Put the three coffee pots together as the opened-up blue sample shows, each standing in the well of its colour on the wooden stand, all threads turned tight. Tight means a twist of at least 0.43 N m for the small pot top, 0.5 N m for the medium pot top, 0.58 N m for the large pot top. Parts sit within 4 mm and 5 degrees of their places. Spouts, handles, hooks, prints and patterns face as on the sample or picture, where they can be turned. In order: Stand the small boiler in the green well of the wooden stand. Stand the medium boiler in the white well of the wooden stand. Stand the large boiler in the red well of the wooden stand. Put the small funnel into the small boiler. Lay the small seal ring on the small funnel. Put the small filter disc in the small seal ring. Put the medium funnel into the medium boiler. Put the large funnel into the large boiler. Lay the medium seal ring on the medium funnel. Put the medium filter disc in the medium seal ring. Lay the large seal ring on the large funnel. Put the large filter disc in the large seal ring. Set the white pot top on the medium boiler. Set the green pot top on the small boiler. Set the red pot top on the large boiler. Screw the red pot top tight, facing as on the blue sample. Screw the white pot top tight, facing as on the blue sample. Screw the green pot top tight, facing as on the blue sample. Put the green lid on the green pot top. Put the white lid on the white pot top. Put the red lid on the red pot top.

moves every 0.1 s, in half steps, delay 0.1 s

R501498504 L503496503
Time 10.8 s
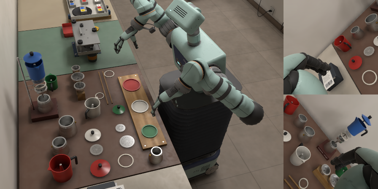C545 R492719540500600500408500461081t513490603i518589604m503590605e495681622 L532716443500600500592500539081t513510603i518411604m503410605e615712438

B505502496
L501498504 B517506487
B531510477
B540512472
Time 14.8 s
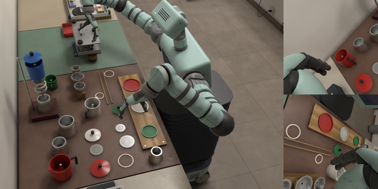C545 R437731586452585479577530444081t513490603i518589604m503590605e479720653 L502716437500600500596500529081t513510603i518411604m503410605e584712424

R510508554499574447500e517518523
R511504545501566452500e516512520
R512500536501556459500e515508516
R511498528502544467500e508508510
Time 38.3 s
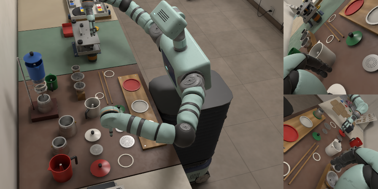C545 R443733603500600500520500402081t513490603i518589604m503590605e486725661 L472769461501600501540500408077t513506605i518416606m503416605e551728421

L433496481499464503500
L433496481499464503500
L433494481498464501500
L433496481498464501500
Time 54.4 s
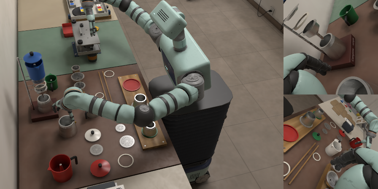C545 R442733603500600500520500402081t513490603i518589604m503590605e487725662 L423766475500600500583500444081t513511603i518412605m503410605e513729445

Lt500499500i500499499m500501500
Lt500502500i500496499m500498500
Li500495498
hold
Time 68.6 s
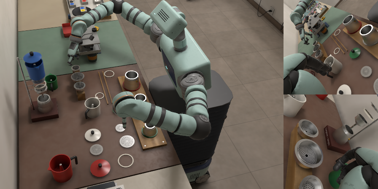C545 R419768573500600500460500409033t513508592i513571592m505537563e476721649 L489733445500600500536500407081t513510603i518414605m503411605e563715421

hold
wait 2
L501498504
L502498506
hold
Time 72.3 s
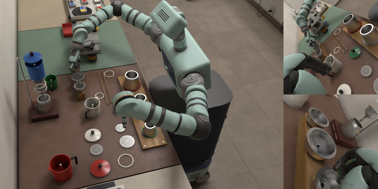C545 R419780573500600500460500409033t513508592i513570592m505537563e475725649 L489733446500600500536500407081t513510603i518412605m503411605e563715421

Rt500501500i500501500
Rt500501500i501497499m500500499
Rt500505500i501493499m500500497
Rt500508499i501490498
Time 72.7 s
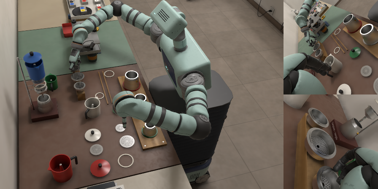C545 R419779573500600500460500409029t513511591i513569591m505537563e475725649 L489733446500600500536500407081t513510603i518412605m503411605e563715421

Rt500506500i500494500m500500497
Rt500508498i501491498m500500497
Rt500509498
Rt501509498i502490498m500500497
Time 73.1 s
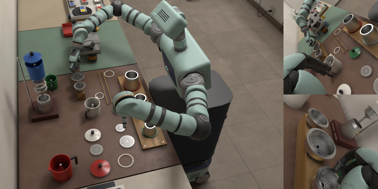C545 R419779572500600500460500409027t513513591i513567591m505537559e475725649 L489733446500600500536500407081t513510603i518412605m503411605e563715421

R501496502t501509498
R503494501t501508499i501491498m500500497
R503490501t501508499i501491498
R503484501
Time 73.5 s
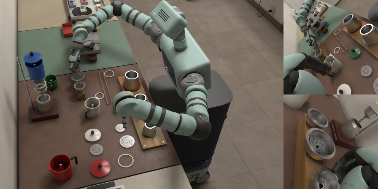C545 R419779573500600500460500409024t513515590i514565591m505537556e475725649 L489733446500600500536500407081t513510603i518412605m503411605e563715421

R503470501t501509498m500501498
R503454501i501490497
R506436498500494500500
R510426492500488500500
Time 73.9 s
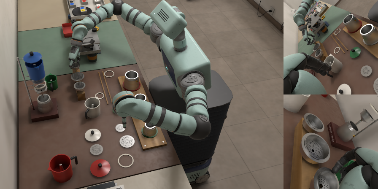C545 R419773573500600500460500408024t513515591i514564591m505538553e476723649 L489733446500600500536500407081t513510603i518412605m503411605e563715421

R534440470500484500500
R561464447500482500500
R575482433500480500500
R578494430500480500500
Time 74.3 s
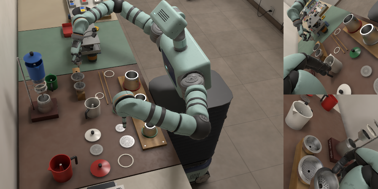C545 R426761566500600500470500405024t513515591i513564591m505538553e475719647 L489733446500600500536500407081t513510603i518412605m503411605e563715421

R578496430500480500500e483488468
R578498430500480500500e481490462
R579498431499480498500
R579496431499480498500
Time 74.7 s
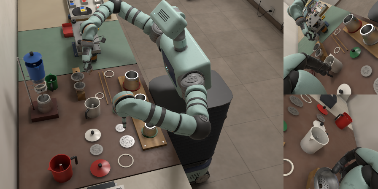C545 R443761550499600501485500401024t513515591i513564591m505538553e472717641 L489733446500600500536500407081t513510603i518412605m503411605e563715421

R578496430500480500500
R580498429498480501500
R578496430497480499500
R579496431499480498500
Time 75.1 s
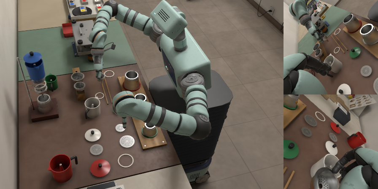C545 R460761533499600501501501400024t513515591i513564591m505538553e467716629 L489733445500600500536500407081t513510603i518412605m503411605e563715421

R577498432500480500500
R577498432498482501500e491494420
R579496431497482499500e495496419
R579496431499480498500e499498415
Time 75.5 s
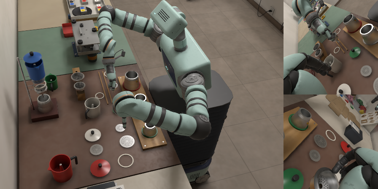C545 R477761517499600501516501401024t513515591i513564591m505538553e464714612 L489733445500600500536500407081t513510603i518412605m503411605e563715421

R577496432499480498500
R577496432498480501500
R579498431498480501500
R579496431497480499500
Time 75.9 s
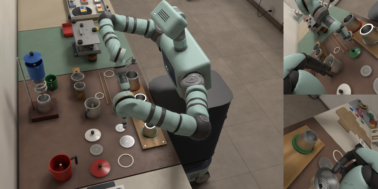C545 R494760501500600501531501405024t513515591i513564591m505538553e465713592 L489733445500600500536500407081t513510603i518412605m503411605e563715421

R577496432497480499500
R575498433498482501500
R571500439498482501500
R563500446497480499500
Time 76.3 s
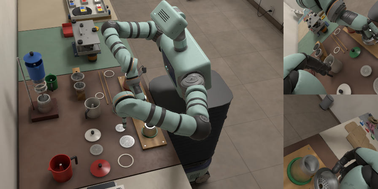C545 R511761485500600501545501411024t513515591i513564591m505538553e472714572 L489733445500600500536500407081t513510603i518412605m503411605e563715421

R544508459497480499500
R529516474497482499500
R515512490498488501500
hold
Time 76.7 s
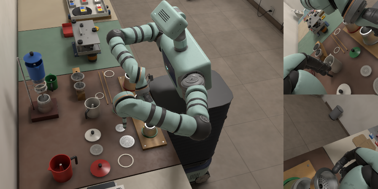C545 R522763475500600501558500418024t513515591i513564591m505538553e478718560 L489733445500600500536500407081t513510603i518412605m503411605e563715421

R501498504
hold
hold
R501496502
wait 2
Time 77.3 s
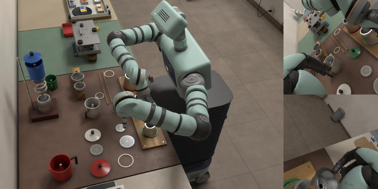C545 R522764474500600500559500419024t513515591i513564591m505538553e479718559 L489733445500600500536500407081t513510603i518412605m503411605e563715421

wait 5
R501510502503500503500
R503524501507500506500
R503532503509500507500
R503532503510500509500
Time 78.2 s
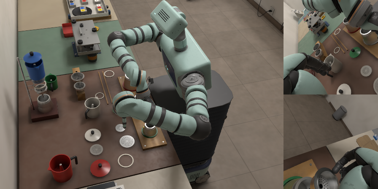C545 R522767474498600503559504419024t513515591i513564591m505538553e480719558 L489733445500600500536500407081t513510603i518412605m503411605e563715421

R503528503508500510500
R503522503507500508500
R501514504
R501508504501500502500
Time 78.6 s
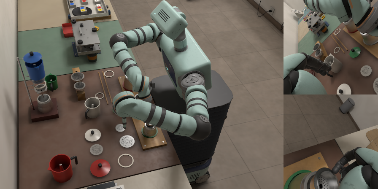C545 R522774474492599510559513420024t513515591i513564591m505538553e483719554 L489733445500600500536500407081t513510603i518412605m503411605e563715421

R503506501
hold
R504498499
R504498499497500497500
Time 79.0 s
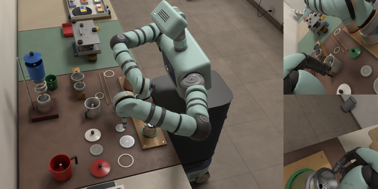C545 R522776474491599511559514420024t513515591i513564591m505538553e483720554 L489733445500600500536500407081t513510603i518412605m503411605e563715421

R503498501492500495500
R500500506488500492500
R498502507488500492500
R498504507488500492500
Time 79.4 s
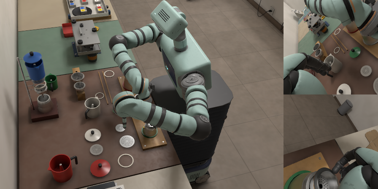C545 R523776474495600505559507420024t513515591i513564591m505538553e481722556 L489733445500600500536500407081t513510603i518412605m503411605e563715421

R498506507491500493500
R500508506494500496500
R500506504
R500506504
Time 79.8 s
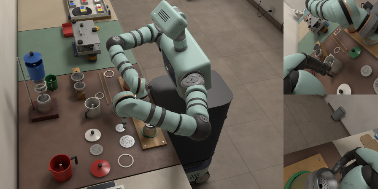C545 R522778474500600498559499419024t513515591i513564591m505538553e477726559 L489733445500600500536500407081t513510603i518412605m503411605e563715421

hold
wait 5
R501496504
hold
R501498504
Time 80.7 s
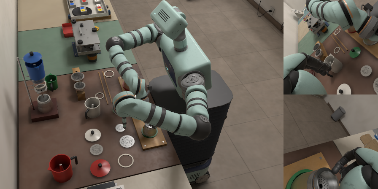C545 R522779475500600498559499419024t513515591i513564591m505538553e477727559 L489733445500600500536500407081t513510603i518412605m503411605e563715421

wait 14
Lm500502500
Li498498499m500516498
Li496498499m500540486
Li496499499m501548466
Li497499499m502535461
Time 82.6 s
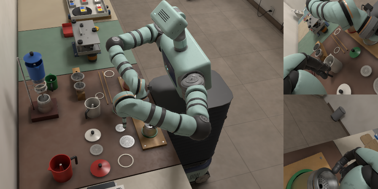C545 R522779475500600498559499419024t513515591i513564591m505538553e477727559 L489733445500600500536500407077t513510603i516412605m503429603e563715421

Lm502515471
Li499499500m501503487
hold
hold
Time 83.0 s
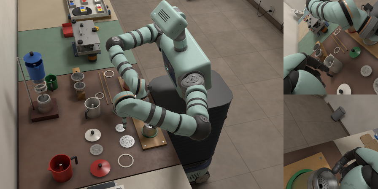C545 R522779475500600498559499419024t513515591i513564591m505538553e477727559 L489733445500600500536500407060t513510603i513411604m505463564e563715421

hold
R501494504t501510497 L495504519500506500500t500496501i500501500
Rt501508499i501492499m500500501 L489512538500512500500t500491500i500506502
R501494504t500500501i500499501m500499504 L483518556500514500500t500487495i500511497
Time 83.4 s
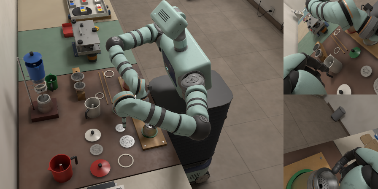C545 R522779475500600498559499419024t513515591i513564591m505538553e477727559 L489734447500600500535500406060t513510603i513411604m505463563e562716421

R501492502t500493503i500507503m500499507 L476524567500514500500t500486489i500515490
R501490502t500491503i499509503m500501506 L472530577500512500500t500490488i500512487e453508507
R501490504t500490502m500500505 L471532586500512500500t500493499i500506499m500500499e450510509
R501486504t500491501m500500503 L470532591500514500500t500500498i500499499e439518513
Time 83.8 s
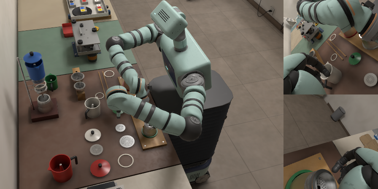C545 R522778475500600498559499419030t513511593i513569594m505537559e477726559 L484740461500600500525499403035t513493595i513428596m505463563e554718422

R501480504t500493501i500501500m500499502 L469534591501514502500t499497499i500503499e433526515
R503470503t500497501e500488500 L469536591503512501500t500489496i501513494m500500498e431528522
R500462506t500501500e501480504 L468534589502512499500t501479495i503521492m500500497e429524527
R488458524500504500500t500503500e490474523 L468530589501512502500t500503500i500497500m500500501
